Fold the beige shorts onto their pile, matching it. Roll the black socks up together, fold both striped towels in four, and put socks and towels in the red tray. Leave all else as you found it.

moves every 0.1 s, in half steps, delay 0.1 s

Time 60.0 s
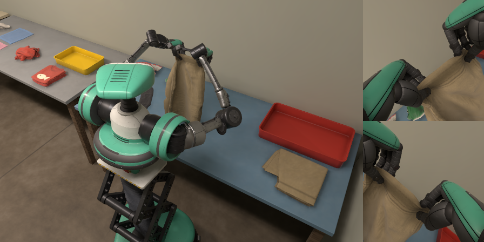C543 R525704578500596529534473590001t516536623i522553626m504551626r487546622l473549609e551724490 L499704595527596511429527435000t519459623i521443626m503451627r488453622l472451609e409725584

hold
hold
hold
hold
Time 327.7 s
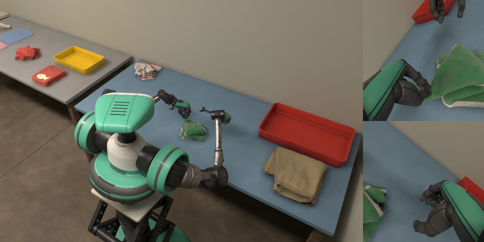C543 R553797557495599511549493587045t515517624i521577625m504577625r488577622l472579609e536780451 L503805587512599496404510473000t518461624i521449626m509448626r488453622l472451609e403776542

R474502491511500526500
R467504488515500534500
R468504490515500534500
R468506492515500534500
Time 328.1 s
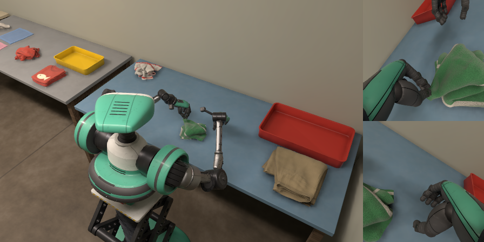C543 R548798556482597517549494587045t515517624i521577625m504577625r488577622l472579609e534782448 L503805587512599496404510473000t518461624i521449626m509448626r488453622l472451609e403776542

R469510496515500534500
R469514498514500532500
R472516501514500532500
R474526503511500528500
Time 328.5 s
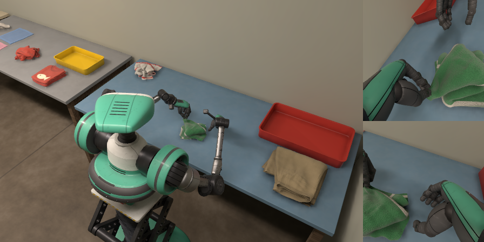C543 R541799556460588526550497587045t515517624i521577625m504577625r488577622l472579609e531787444 L503805587512599496404510473000t518461624i521449626m509448626r488453622l472451609e403776542

R474538505511500526500
R473542507510500520500
R477538508507500517500
R480530510
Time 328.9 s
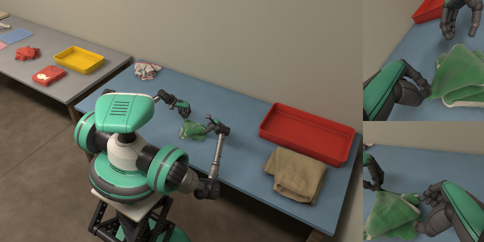C543 R536806557445577532550500586045t515517624i521577625m504577625r488577622l472579609e526791442 L503805587512599496404510473000t518461624i521449626m509448626r488453622l472451609e403776542

R481526510
R483520509
R485516507
R491510504
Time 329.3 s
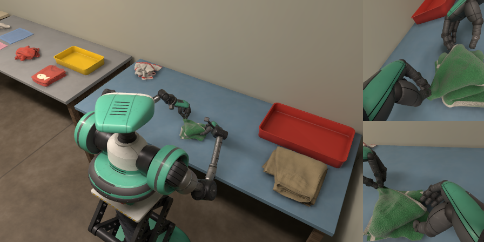C543 R532811559442574533550500587045t515517624i521577625m504577625r488577622l472579609e523793442 L503805587512599496404510473000t518461624i521449626m509448626r488453622l472451609e403776542

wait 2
R500498500
hold
Rt500505500i500495500m500495500r500495500l500495500
hold
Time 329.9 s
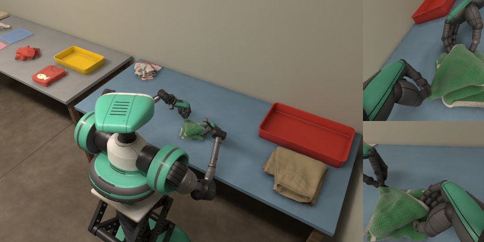C543 R531812560442574533550500587045t515517624i521577625m504577625r488577622l472579609e522793442 L503805587512599496404510473000t518461624i521449626m509448626r488453622l472451609e403776542

Ri500496500m500495500r500495500l500495500
Rt500504500i500496500m500495500r500495500l500495500
Ri500496500m500495500r500495500l500495500
Rt500504500i500496500m500495500r500495500l500495500
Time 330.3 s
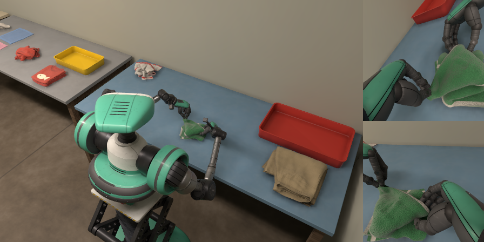C543 R531812560442574533550500587032t515523624i521570625m504570625r488570622l472572609e522793442 L503805587512599496404510473000t518461624i521449626m509448626r488453622l472451609e403776542

Rt500504500i500496500m500495500r500495500l500495500
Rt500504500i500496500m500495500r500495500l500495500
Rt500504500i500496500m500495500r500495500l500495500
Rt500504500i500496500m500495500r500495500l500495500
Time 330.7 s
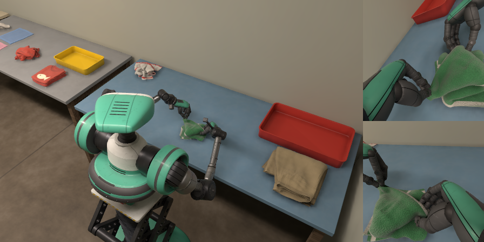C543 R531812560442574533550500587022t515527624i521565625m504563625r488564622l472565609e522793442 L503805587512599496404510473000t518461624i521449626m509448626r488453622l472451609e403776542

Rt500505500i500496500m500495500r500495500l500495500
Rt500505500i500495500m500495500r500495500l500494500
Rt500505500i500495500m500495500r500495500l500494500
Rt500505500i500495500m500494500r500495500l500494500
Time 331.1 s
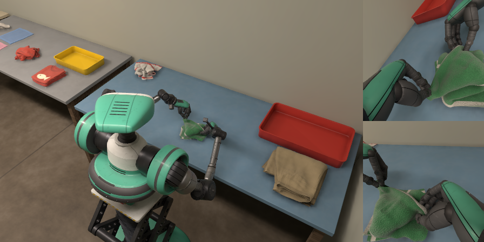C543 R531812560442574533550500587011t515532625i521560625m504557626r488557622l472558609e522793442 L503805587512599496404510473000t518461624i521449626m509448626r488453622l472451609e403776542

Rt500505500i500495500m500494500r500495500l501494500
Rt500506500i500494500m500493499r500495500l501494500
Rt500507500i500494500m500493499r500495500l500495500
Ri500493499m500493499r500495500
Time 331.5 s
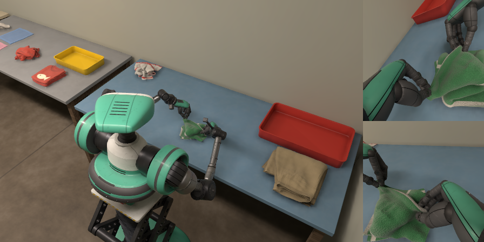C543 R531812560442574533550500587004t516535626i521555626m503553627r488551622l472551610e522793442 L503805587512599496404510473000t518461624i521449626m509448626r488453622l472451609e403776542

Rt499504499i500492498
Rt501523492i498488496m501492496
Rt503540482i497480491m502488493
Rt506551470i497474486m503485490
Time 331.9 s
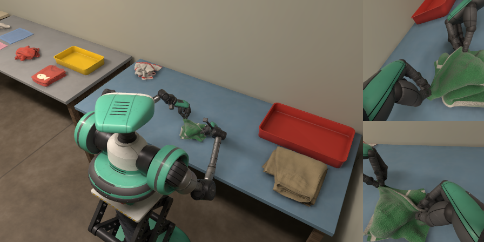C543 R531812560442574533550500587001t516535626i521552626m503550627r488547622l472549609e522793442 L503805587512599496404510473000t518461624i521449626m509448626r488453622l472451609e403776542

Rt506550471
R498500498m503485491
Ri497472486
hold
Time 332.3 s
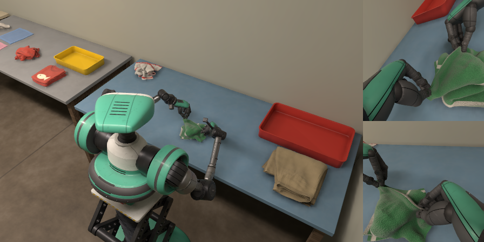C543 R530812560442574533550500587000t516538626i521554627m503550627r488547622l472549609e522793442 L503805587512599496404510473000t518461624i521449626m509448626r488453622l472451609e403776542

R500498498
hold
R499500496
hold
hold
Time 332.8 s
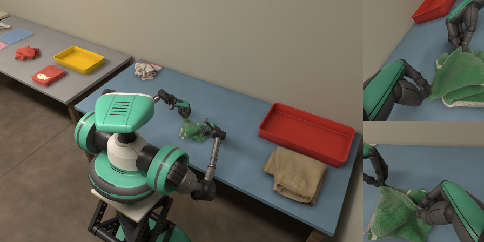C543 R530812559442574533550500587000t516538626i522554627m503551627r488547622l472549609e522794442 L503805587512599496404510473000t518461624i521449626m509448626r488453622l472451609e403776542

hold
R500498498
hold
hold
R498500498
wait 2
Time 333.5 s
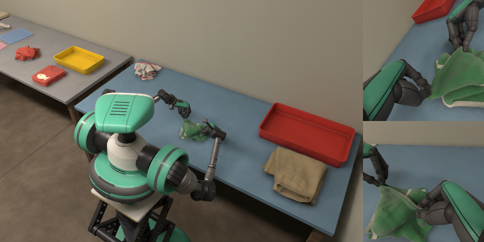C543 R530812559442574533550500586000t516538626i522554627m503551627r488547622l472549609e522794441 L503805587512599496404510473000t518461624i521449626m509448626r488453622l472451609e403776542

R500498498
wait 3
R502480500500500492500 L496488499502488498500
R506462501501500484500 L493476497501478496500
R506448499500500480500 L493468493503472495500
